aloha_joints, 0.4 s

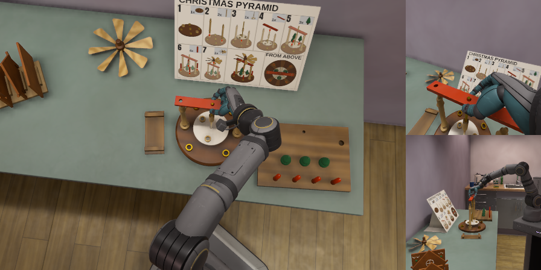R joints 24 21 -58 102 76 61 -45, 333 -392 262, 52 33 -79, 55 -84 1, 12, tips 13 22 104, 13 54 105, 6 38 53. Torso joints 593. Base. Camera 124 -114 1192, 18 -20 -96, -76 -65 -1
[0.419, 0.366, -1.013, 1.786, 1.333, 1.060, -0.793, 0.15, 0.013, 0.022, 0.104, 0.013, 0.054, 0.105, 0.006, 0.038, 0.053, 0.593, 0.000, 0.000, 0.000]

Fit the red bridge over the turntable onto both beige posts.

[0.433, 0.385, -0.996, 1.806, 1.365, 1.051, -0.830, 0.00, 0.014, 0.042, 0.097, 0.017, 0.034, 0.097, 0.006, 0.038, 0.053, 0.593, 0.000, 0.000, 0.000]
